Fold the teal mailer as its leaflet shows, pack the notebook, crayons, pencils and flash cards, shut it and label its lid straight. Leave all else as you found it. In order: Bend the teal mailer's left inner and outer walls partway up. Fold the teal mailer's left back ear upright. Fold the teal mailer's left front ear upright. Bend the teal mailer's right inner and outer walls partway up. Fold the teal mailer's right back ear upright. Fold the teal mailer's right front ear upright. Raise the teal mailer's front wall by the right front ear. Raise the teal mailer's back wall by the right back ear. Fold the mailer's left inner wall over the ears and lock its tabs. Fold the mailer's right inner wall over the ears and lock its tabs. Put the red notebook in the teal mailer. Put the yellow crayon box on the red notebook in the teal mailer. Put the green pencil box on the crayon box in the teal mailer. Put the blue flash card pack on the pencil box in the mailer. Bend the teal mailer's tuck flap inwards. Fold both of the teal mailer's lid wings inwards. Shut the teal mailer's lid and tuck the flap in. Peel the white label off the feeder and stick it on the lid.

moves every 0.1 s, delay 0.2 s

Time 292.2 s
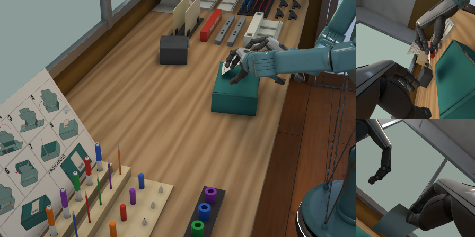C533 R561679621410541518460409508000t515540624i521550625m505553624e648690676 L544679588458582538501543409047t515484625i522423626m504422625e621626517

R498513500495503501500 L500501507
R501514500496503501500 L501503517
R504513499 L501505526
R506512499 L502507532
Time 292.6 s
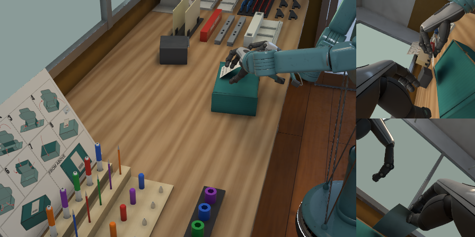C533 R560684621411540520462409516000t515540624i521550625m505553624e648690673 L544679590458582538501543410047t515484625i522423626m504422625e621626517

R506513499t503509497i500498498m500496498 L502508535
R506513498 L502508536
R506512498 L502507536
R506511499 L502507536
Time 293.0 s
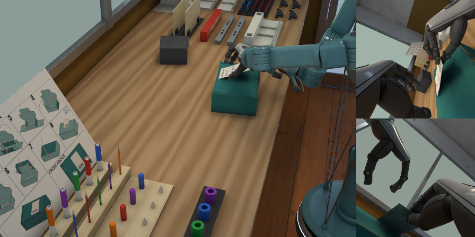C533 R562689621411540520463409517000t515540624i521550625m505553624e650690672 L545682604458582538501542409047t515484625i522423626m504422625e617628524

R505511499 L502507536
R503507499 L502507536
L502508534
L501511528
